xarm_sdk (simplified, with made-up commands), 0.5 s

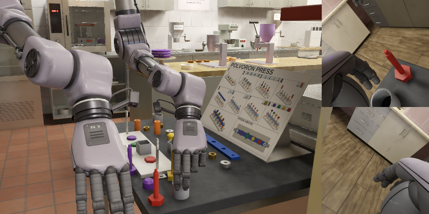R 620 59 124, 0 0 -100, 100 0 0, 96, tips 15 -12 123, 26 105 124, 5 106 125, -16 106 122, -40 102 103. L 441 263 48, 0 0 -100, -91 42 0, 59, tips 15 -9 125, 24 -83 126, 5 -84 126, -11 -40 66, -27 -38 59. Base. Camera 1044 -31 397, -90 36 -25, 37 93 0
right.set_servo_cartesian([620.0, 58.9, 123.7, 180.0, 0.0, 90.0])
right.set_gripper_position(850)
right.move_thumb(15.0, -12.0, 123.1)
right.move_index(25.9, 105.4, 124.4)
right.move_middle(5.0, 106.3, 125.3)
right.move_ring(-16.1, 106.2, 121.7)
right.move_little(-39.7, 102.0, 103.2)
left.set_servo_cartesian([440.7, 263.4, 48.3, 179.9, -0.1, -115.1])
left.set_gripper_position(526)
left.move_thumb(14.7, -9.1, 124.5)
left.move_index(23.8, -83.2, 125.7)
left.move_middle(5.0, -83.8, 125.8)
left.move_ring(-11.3, -40.0, 65.7)
left.move_little(-27.1, -37.6, 59.1)
base.move(0.0, 0.0, 0.0)

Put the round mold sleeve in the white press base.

right.set_servo_cartesian([619.9, 58.8, 123.6, 180.0, 0.0, 90.0])
left.set_servo_cartesian([440.9, 262.8, 26.6, 180.0, -0.1, -115.1])
left.set_gripper_position(374)
left.move_thumb(14.7, -17.1, 124.5)
left.move_index(22.9, -73.8, 125.7)
left.move_middle(5.0, -72.5, 125.8)
left.move_ring(-11.4, -39.9, 65.4)
left.move_little(-27.0, -37.7, 58.4)
